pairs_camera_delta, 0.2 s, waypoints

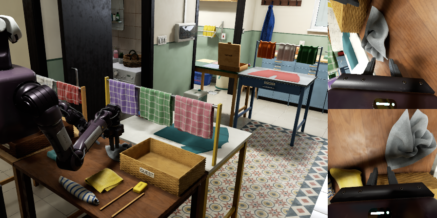R -265 206 1577, -1 95 32, 56 -26 78, 26. L -372 182 1721, 67 64 36, -72 68 12, 39. Base. Camera 839, 3 -94 -34

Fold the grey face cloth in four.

R: position x=+13 y=+9 z=+7 rotation rx=-0.3 ry=-0.2 rz=-0.8 | L: position x=+8 y=+8 z=+4 | base forward=+0 left=+0 turn_left=+0.0
